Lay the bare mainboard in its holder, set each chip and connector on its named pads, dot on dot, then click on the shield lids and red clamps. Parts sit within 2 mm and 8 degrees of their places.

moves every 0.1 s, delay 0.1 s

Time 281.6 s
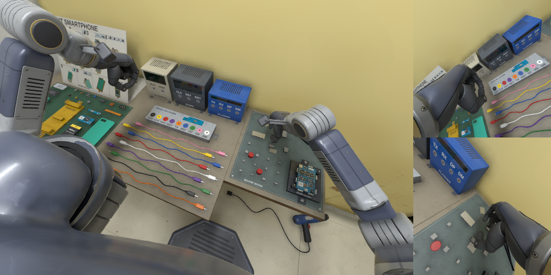C556 R558626343500600501521499598016t517525606i517569608m506543574r490541565l479539559e598604259 L442582351500600500462500407000t517459604i519448605m507456562r490457556l478458551e390582287

R487509514501519500500 Lt501501500i501499501r500499498
R493512507501511500500 Lt500503501i500497502m500499500r500499499
R497513502 Lm500500503r500501502l501501502
R500512500500501500500 Lt500501500i500499500m500501505r500501504l501501503
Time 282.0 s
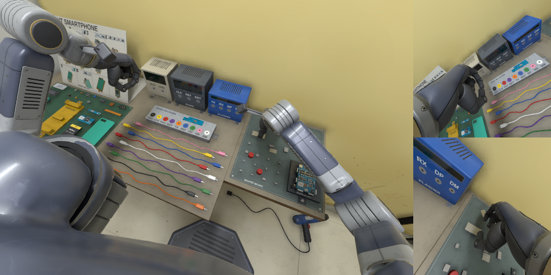C556 R554631348501600502539498592016t517525606i517569608m506543574r490541565l479539559e592605265 L442582350500600500462500407000t517461605i520446607m507455561r490457555l478458550e390582286

R501509499 Lt502489493i502510493m500501505r500502504l501502504
R500505499 Lt504479486i504518486l501501502
R500502499 Lt504478484i505519485m500499499r500500499l500500499
Lt503483488i504515490m500500497r500499497
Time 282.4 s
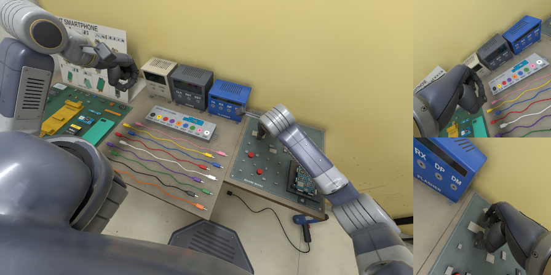C556 R554634348501600502540498592016t517525606i517569608m506543574r490541565l479539559e591606264 L442582351500600500462500407000t517459604i519448605m507456566r490458558l479460553e390582286

Lt502487491i503511493m500500497l500499498
Lt501491494i502508495m500500497r500499498l500499498
Lt501496497i502503498m500499497r500499498l500499498
Lt500501500i501499501r500499498l500499498
